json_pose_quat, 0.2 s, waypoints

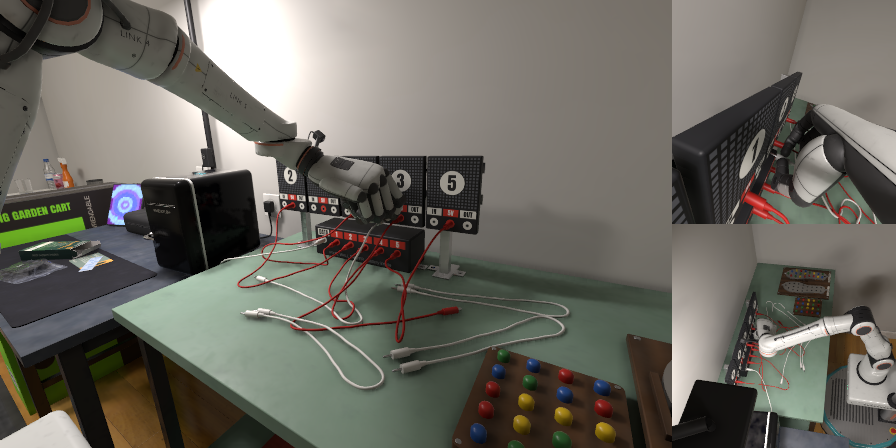R 729 -60 896, 39 -19 -90, 3 -97 22, 0, tips 26 52 154, 27 78 157, 9 64 91, -14 61 81, -31 58 73. Base. Camera 125 -385 1097, 77 58 -28, 59 -81 -6
{"arm": {"position": [0.729, -0.060, 0.896], "rotation": [0.107, 0.974, 0.034, 0.196], "gripper": 0.000, "thumb": [0.026, 0.052, 0.154], "index": [0.027, 0.078, 0.157], "middle": [0.009, 0.064, 0.091], "ring": [-0.014, 0.061, 0.081], "little": [-0.031, 0.058, 0.073]}, "base": [0.000, 0.000, 0.000]}

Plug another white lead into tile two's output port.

{"arm": {"position": [0.732, -0.060, 0.898], "rotation": [0.106, 0.974, 0.035, 0.198], "thumb": [0.027, 0.056, 0.152], "index": [0.027, 0.075, 0.155], "little": [-0.030, 0.058, 0.073]}}
